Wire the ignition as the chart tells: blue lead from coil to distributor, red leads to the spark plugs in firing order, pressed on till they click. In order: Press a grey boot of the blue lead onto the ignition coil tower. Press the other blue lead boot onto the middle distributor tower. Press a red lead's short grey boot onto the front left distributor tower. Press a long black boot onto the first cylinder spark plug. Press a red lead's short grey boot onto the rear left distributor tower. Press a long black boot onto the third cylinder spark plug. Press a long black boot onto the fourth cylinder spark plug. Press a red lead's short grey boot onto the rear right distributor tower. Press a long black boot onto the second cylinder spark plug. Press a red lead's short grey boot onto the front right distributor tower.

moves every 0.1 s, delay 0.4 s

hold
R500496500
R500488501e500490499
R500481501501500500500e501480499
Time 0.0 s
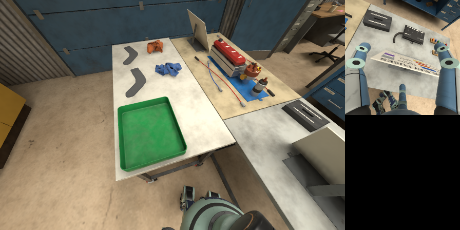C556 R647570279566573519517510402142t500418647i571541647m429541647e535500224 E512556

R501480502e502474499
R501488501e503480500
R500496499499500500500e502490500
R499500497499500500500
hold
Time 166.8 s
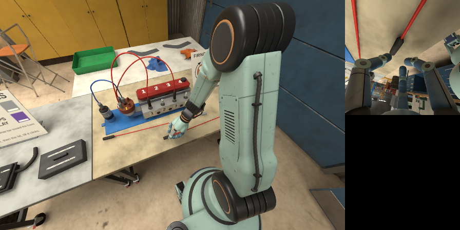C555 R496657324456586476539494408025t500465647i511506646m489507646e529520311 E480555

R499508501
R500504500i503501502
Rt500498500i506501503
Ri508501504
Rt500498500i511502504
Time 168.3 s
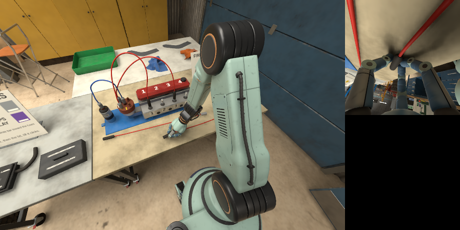C555 R495665328456587479538497408012t500469650i506500643m495501643e527527318 E480555

hold
hold
R499505497
R499504497497500499500
hold
R499504497
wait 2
Rt500519496i492498495
Rt500524494i492499496
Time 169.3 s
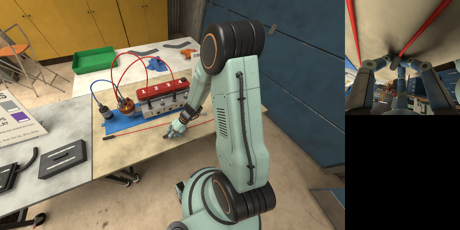C555 R495665328455587479538497408012t500469650i506500643m495501643e527527318 E480555

hold
Ri492496495
Ri487491490
Ri487490490m508493495
hold
hold
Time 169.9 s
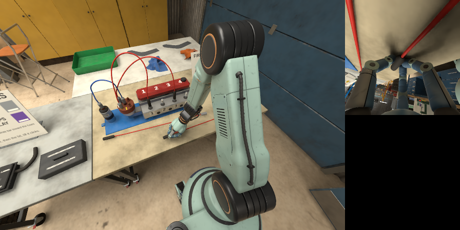C555 R495665328456587478538496408011t500476650i506505644m494506644e527527318 E480555

hold
R500493498
R500482499499499499500
R502474502502497497500t500518494
R505472506505494495500t500519494
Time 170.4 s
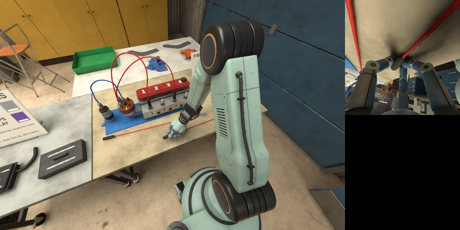C555 R495665328456587478538496408011t500476650i505505644m494506644e527527318 E480555

R506479510508492494500t500520493
R508487513510491493500t500520493i488489490
R508491515511491492500t500521493
R508492515511491492500i488488490
R508493515512490493500
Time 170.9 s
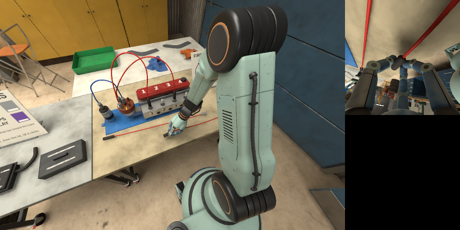C555 R497654330461590480544499410010t500477651i505506644m494507644e529517307 E480555

R508494514512490493500
R509494514512490493500
R508494514513491494500
R508495514513491494500
R508496513513491495500
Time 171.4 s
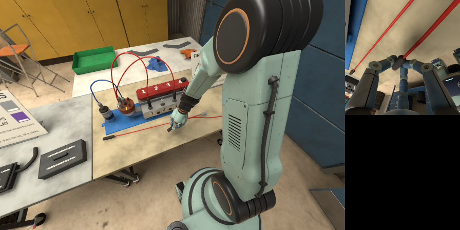C555 R501649338476597495560511421011t500478651i505506644m494507644e529512299 E480555

R508497512514491496500
R507498512514491496500
R507498512514491496500
R507498512514491496500
R507498513514491495500
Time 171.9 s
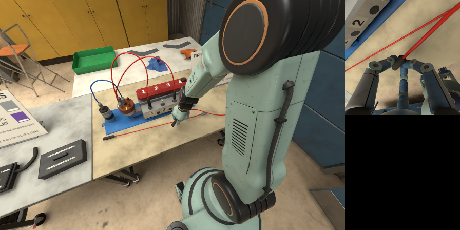C555 R506646347485598516575521437011t500478651i505506644m494507644e530510294 E480555

R507497513514491495500
R507496513514490495500
R507495514514490495500
R508493516514490495500
R509492518513489495500
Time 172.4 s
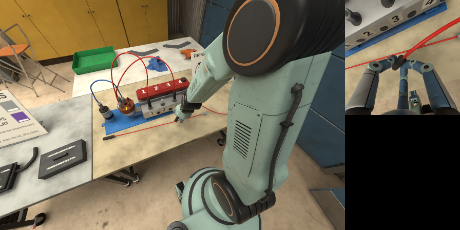C555 R510644354488591539586529458011t500478651i505507644m494507644e530509293 E480555

R510491518512489495500
R510489519512488496500
R511487519512487496500
R513486519512487497500
R514486519511486497500
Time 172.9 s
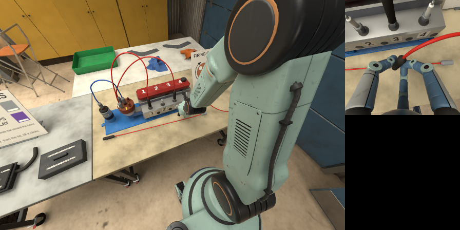C555 R514640364486580558595528485011t500478651i505507644m494507644e532510295 E480555

R514485518510485497500
R515484518510485497500
R515484518510486498500
R516484517510485498500
R516483516509485498500
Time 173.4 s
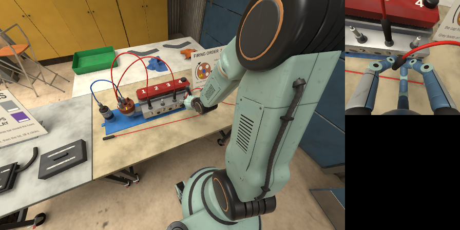C555 R520632374474568569596522515011t500478651i505507644m494507644e538510297 E480555

R515484514508487498500
R513487511507489498500
R510489509505490498500
R508492507504492499500
R505496504
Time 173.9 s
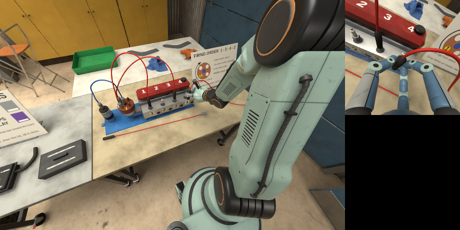C555 R527623384457557570589513544011t500478651i505507644m494507645e546511299 E480555

R502499501501499500500
hold
hold
hold
hold
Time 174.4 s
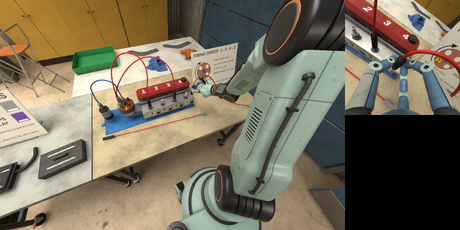C555 R531618387448552568582508557011t500478651i505507644m494507645e550512300 E480555

hold
R491501508499501498500
R482502516498503497500
R478503520498504497500
R478504519498504498500
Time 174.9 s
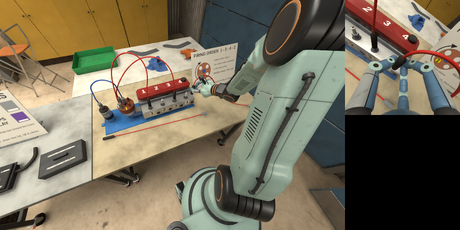C555 R531618387448552568582508557011t500478651i505507644m494507645e550512300 E480555

R486506510499504499500
R495507503500503499500
R500507499500502500500
R501508499500502500500
R500510500500502500500
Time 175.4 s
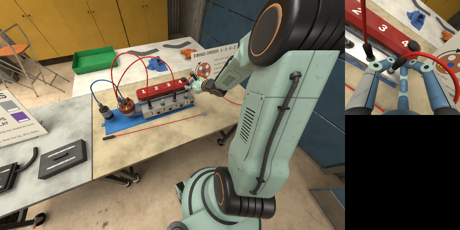C555 R522621396455557569586506551011t500478651i505507644m494507645e544513303 E480555

R499512500500502500500
R499514499
R499513500m513485489
R500514500
R499513501500499500500
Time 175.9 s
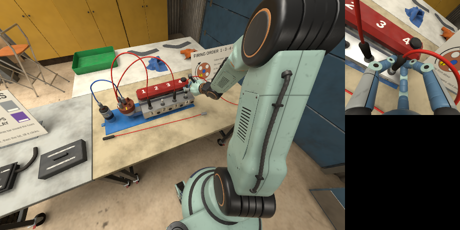C555 R522626396458557571588506548011t500478651i505507644m494508644e543516307 E480555

R499513502499494499500
R500513504499487499500
R500511506499484499500
R499511505499486498500
R497511503499497499500
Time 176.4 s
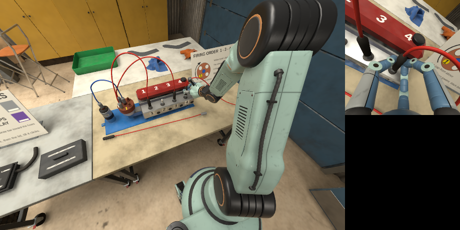C555 R522629396455555570586506551010t500478651i508506644m497507643e544518311 E480555

R497508501499509499500
R496506499499514499500
R496506499499514499500
R498506501499503499500
R499505502499492499500i488487490
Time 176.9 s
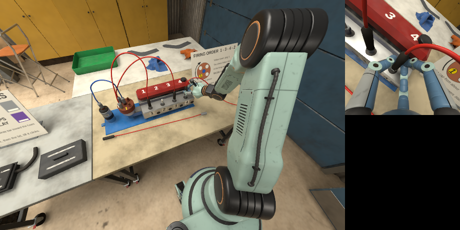C555 R522631396448556565580506560010t500477652i508505644m497506643e547521314 E480555

R500505503500492499500
R499505502
hold
hold
Rm509487491
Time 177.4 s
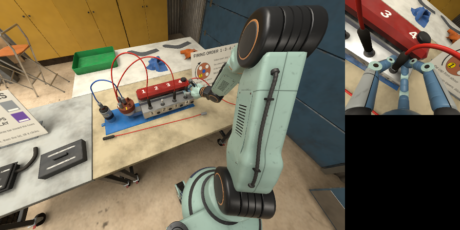C555 R522632396450556566582506557009t500478652i507506643m499506642e546521314 E480555

hold
R498504502499499499500
R500506503499492499500
R501508503500486499500
R501510503500490499500
R500510501499497499500
R498507499499507500500
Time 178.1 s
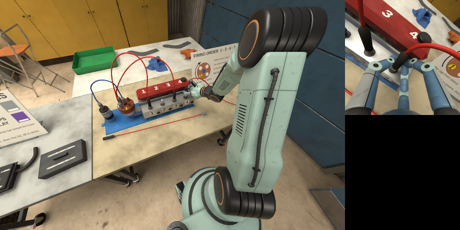C555 R522632396448556565580506559009t500477652i507505643m499506642e547521315 E480555

R497507498499515500500
R496506497499518499500
R496506497499517499500
R497506498499510499500
R498505500499502499500
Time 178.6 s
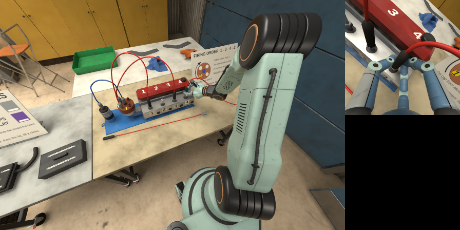C555 R522634396445555563578506562010t500477652i509504644m499505641e547522316 E480555

R500505501500493499500
R501504502500487498500
R501504502499490498500
hold
hold
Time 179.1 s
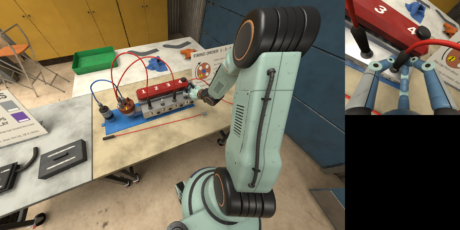C555 R522634396455555570586506550011t500478652i510505644m500506641e545521314 E480555

hold
R501505503500492499500
R502507504500485499500
R502508503499489499500
R501508501499497499500
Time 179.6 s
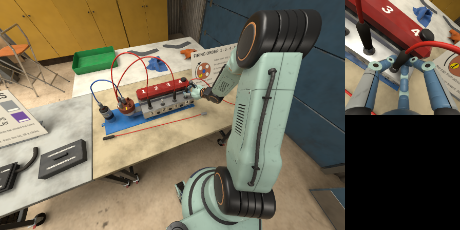C555 R522634396450556566582506557010t500477652i510505644m500506641e547522315 E480555

R500506499500507499500
R499505498500514500500
R498505497500517500500
R498505497499517499500
R498504497499511499500
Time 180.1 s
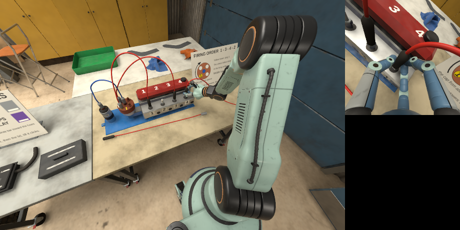C555 R522636396442556559574506567010t500477652i510504644m500505641e549524317 E480555

R499504498500503499500
R501504501500493499500
R502503502499487499500
R502504501499491499500
R501504500
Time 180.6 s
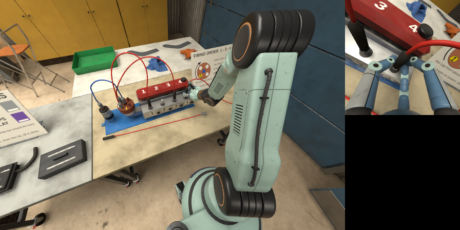C555 R522636396458556572588506546010t500478652i511505645m501506641e544522315 E480555

R500504499500499499500
hold
R500503499
R499501501
R498499502
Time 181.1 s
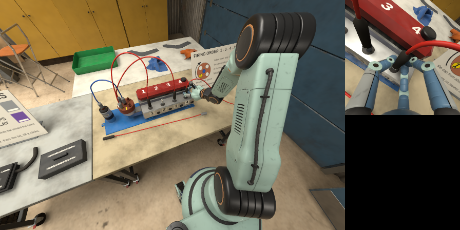C555 R522636396449556566582507557009t500478652i509504644m501505641e547523317 E480555

hold
hold
Rt500503498i500500498m492505504
Rt500489497i508505499m486509506
Rt500490497i506504499
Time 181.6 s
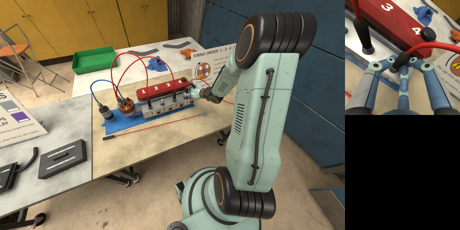C555 R522636396449556565582506558009t500478652i509504644m500505641e547523316 E480555

Rt500490496i507502500m493504503
Rt500485498i501500502m499498500
Rt500492499i498499503m501496500
Rt500498500i496499502m501495500
Ri496499501
R500500500t500504499
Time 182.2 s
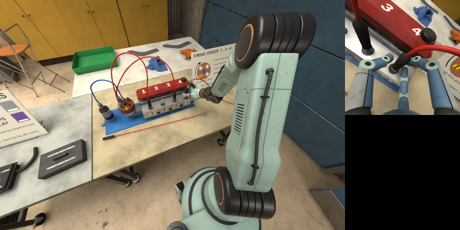C555 R522636397450556565581506558030t500467648i516508643m487513646e547523316 E480555

Ri499499501m501498500
Rm501496500
Rm501495500
R501499499
R509496495500500499500m501495499
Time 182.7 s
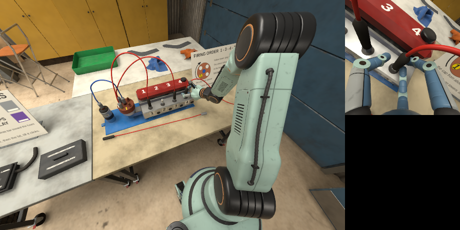C555 R522636397450556565581506558027t500464647i512507647m488508647e547523316 E480555

R518494490500500498500m501496498
R526497485499500495500m501500499
R531502482498499491500m500503500
R530508482498498487500
R529513483497498484500m499503501
R529515484497498483500
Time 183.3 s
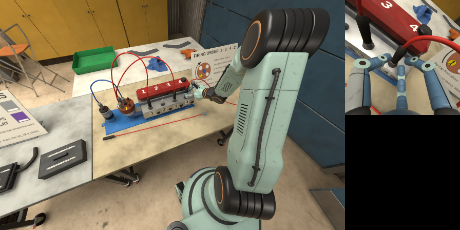C555 R529634392452559565582503558024t500464646i512507647m489503646e550520313 E480555

R530515484497498482500
R530515484496498482500
R530514484495498483500
R532513484495497483500
R532511485494497483500
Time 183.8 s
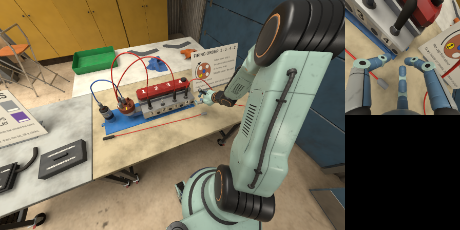C555 R546641383468573561577482561026t500464646i512506647m489507647e553517308 E480555

R533510486494497484500
R534509486493497484500
R535508486492496484500
R535507487492496485500
R537506487491495485500
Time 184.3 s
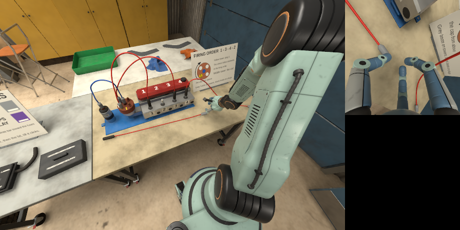C555 R564648374490585552564465568026t500464646i512506647m489507647e556517307 E480555

R538504487491495485500
R539503488490495486500
R538502489490495487500
R538500490489495487500
R538498491489495488500
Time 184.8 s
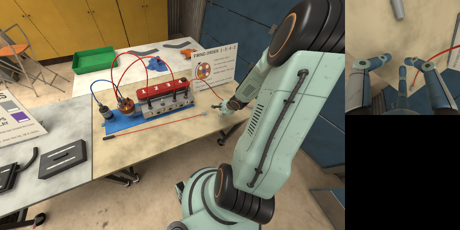C555 R585653366511591539546461579026t500464646i512506647m489507647e559517307 E480555

R538498491489495489500
R539497492488495489500
R539496493488495489500
R540495493488495490500
R540494493488495491500
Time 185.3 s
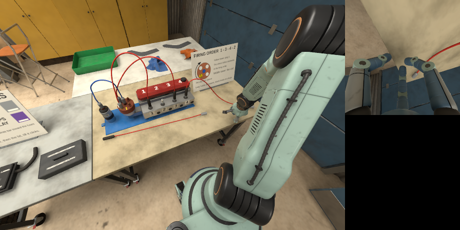C555 R607653359529593523529469590026t500464646i512506647m489507647e565520308 E480555

R539493493487495492500
R534494495488495493500
R530494496490496494500
R524495496492497495500
R519496497494498496500
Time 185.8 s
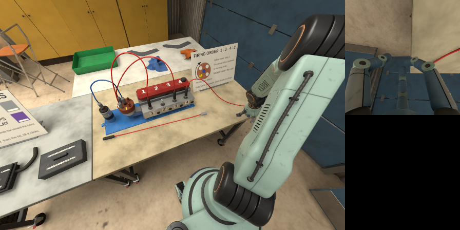C555 R629651355543590505515487598026t500464646i512506647m489507647e571523311 E480555

R510498499
R503499500499500499500
hold
R500500500
hold
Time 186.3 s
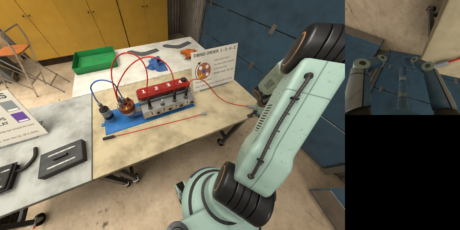C555 R641648352550587496509499600026t500464646i512506647m489507647e575526312 E480555

hold
B503498500
B513493500
B526486501
R500502504499500500500 B539479501
B546476501
